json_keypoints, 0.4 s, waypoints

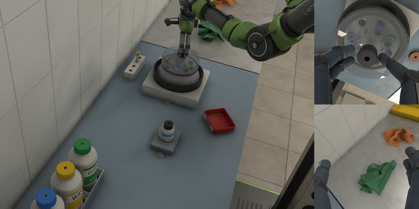R 453 -606 360, 60 -60 -54, -72 -69 -4, 126, tips 0 -75 146, 12 74 147, -12 74 147. L 523 -141 182, -4 12 -99, 33 -94 -12, 40, tips 0 29 145, 12 -28 147, -12 -28 146. Base. Camera 295 1102 973, 18 -74 -65, -94 -32 11
{"right": {"points": [381.2, -534.5, 424.1, 505.8, -555.7, 362.8, 399.9, -656.2, 356.4], "thumb": [0.0, -74.8, 145.6], "index": [11.5, 73.6, 146.7], "middle": [-11.5, 73.6, 146.7]}, "left": {"points": [527.9, -155.2, 301.4, 532.7, -169.6, 178.6, 513.1, -113.2, 186.0], "thumb": [0.0, 29.0, 145.4], "index": [11.5, -28.2, 146.6], "middle": [-11.5, -28.4, 146.4]}, "base": [0.0, 0.0, 0.000]}

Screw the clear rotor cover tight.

{"right": {"points": [380.9, -534.0, 424.3, 505.6, -555.3, 363.0, 399.7, -655.7, 356.7]}, "left": {"points": [531.5, -152.5, 300.2, 542.9, -165.8, 177.7, 503.6, -120.2, 184.0], "thumb": [0.0, 29.1, 145.4], "index": [11.5, -27.4, 146.6], "middle": [-11.5, -28.3, 146.3]}, "base": [-0.2, 0.1, 0.000]}
